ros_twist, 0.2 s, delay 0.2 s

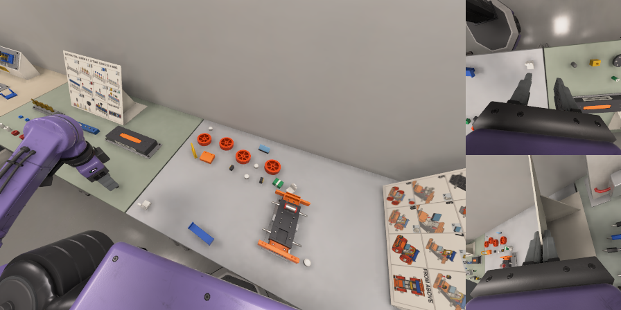R 434 -576 1092, 66 31 -69, -11 -86 -49, 7. L 272 483 1032, 0 0 -100, 40 92 0, 46. Base. Camera 122 22 1522, 59 19 -79, 30 -95 0

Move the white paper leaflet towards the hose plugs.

right_twist: {linear: {x: 0.000, y: 0.002, z: -0.002}, angular: {x: 0.00, y: -0.01, z: -0.01}}
right_gripper: {position: 0.033}
left_twist: {linear: {x: 0.000, y: 0.000, z: 0.000}, angular: {x: 0.00, y: 0.00, z: 0.00}}
left_gripper: {position: 0.046}
cmd_vel: {linear: {x: 0.000, y: 0.000}, angular: {z: 0.00}}
